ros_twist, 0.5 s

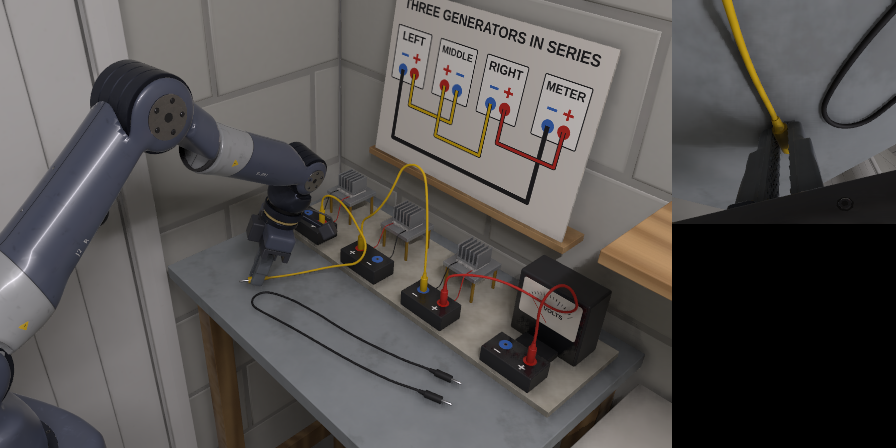R 555 -138 15, -18 32 -93, -87 -49 0, 11. Camera -298 -570 760, 79 26 -56, 32 -95 0

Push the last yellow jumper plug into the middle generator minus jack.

twist: {linear: {x: 0.011, y: -0.029, z: 0.086}, angular: {x: -0.49, y: -0.04, z: 0.00}}
gripper: {position: 0.000}
